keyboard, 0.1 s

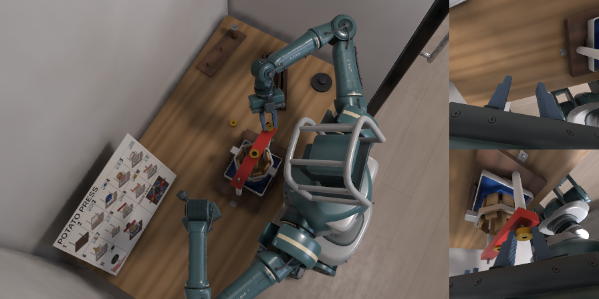R 114 1383 584, 13 83 -55, 97 0 24, 27. L -104 1394 249, 1 100 -1, 87 0 49, 43. Base. Camera 1607, -3 94 34, 100 3 0

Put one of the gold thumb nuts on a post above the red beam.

R> x6 L> f1 w4 q1
